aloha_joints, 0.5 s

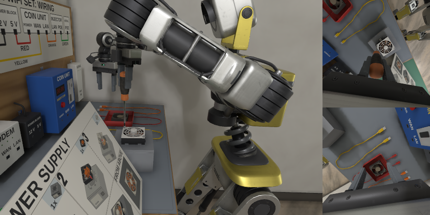R joints 108 54 -102 92 -80 92 -33, 475 -295 203, 0 0 -100, 94 -34 0, 60. L joints 117 1 -93 86 -64 91 -53, 365 -73 279, 2 2 -100, -67 74 0, 29. Torso joints 389. Base. Camera 278 616 447, -6 -94 -34, -100 4 6
[2.050, 0.016, -1.620, 1.500, -1.114, 1.588, -0.934, 0.26, 1.878, 0.943, -1.775, 1.601, -1.391, 1.611, -0.576, 0.54, 0.389, 0.000, 0.000, 0.000]

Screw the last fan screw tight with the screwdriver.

[1.934, 0.028, -1.487, 1.514, -1.240, 1.673, -2.100, 0.00, 1.882, 0.942, -1.774, 1.599, -1.388, 1.617, -0.578, 0.54, 0.386, 0.000, 0.000, 0.000]
